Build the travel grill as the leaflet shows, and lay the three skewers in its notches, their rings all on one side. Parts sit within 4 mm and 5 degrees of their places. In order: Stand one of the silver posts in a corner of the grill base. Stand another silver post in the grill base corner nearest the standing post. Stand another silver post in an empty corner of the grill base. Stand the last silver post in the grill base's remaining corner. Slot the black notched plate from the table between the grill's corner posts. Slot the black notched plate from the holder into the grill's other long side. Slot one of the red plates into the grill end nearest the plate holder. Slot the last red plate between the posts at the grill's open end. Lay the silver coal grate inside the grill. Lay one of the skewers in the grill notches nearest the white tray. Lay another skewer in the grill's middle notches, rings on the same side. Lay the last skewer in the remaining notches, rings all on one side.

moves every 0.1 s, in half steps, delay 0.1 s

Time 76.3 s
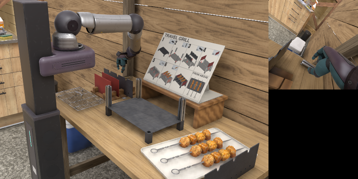C522 R477648714489598517445479581019t515523625i515571626m506543574r490540566l478539560e498555611

hold
R498504500
hold
hold
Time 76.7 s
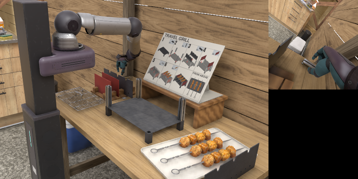C522 R477651715489598517445479581019t515523625i515571626m506543574r490540566l478539560e497557612

R491522509500500502500
R481544522
R476558527
R476558527
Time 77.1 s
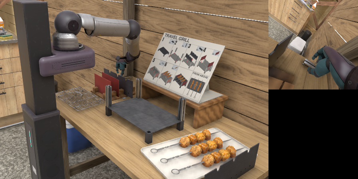C522 R474656717488598517445479581019t515523625i515571626m506543574r490540566l478539560e494563615

R483550518
R488540511
R495524505
hold
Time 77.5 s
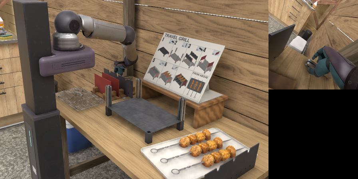C522 R472664720488598517445479581019t515523625i515571626m506543574r490540566l478539560e488570618

hold
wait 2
Rt500507500i500494500
hold
Rt500507500i500494500
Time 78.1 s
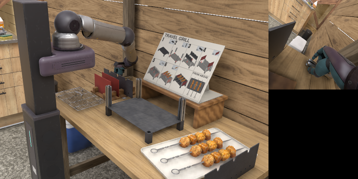C522 R472664721488598517445479581018t515524625i515570626m506543574r490540566l478539560e488570619

Rt500500499i500494500
R498500498i500494500
Rt500506498i500494498r500500499
Rt501514497i501491497m500500497r500500497l501500498
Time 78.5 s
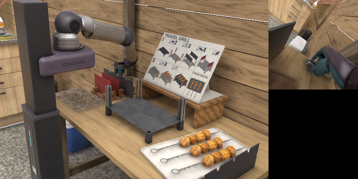C522 R472664721488598517445479581012t515527624i515564626m506543574r490540566l478539560e488570619

R501500496t501519495i502488495
Rt501516496i502487496m500500497r500500497l501501497
Ri502485495m500500497r500500497
Rm500500497l501500498
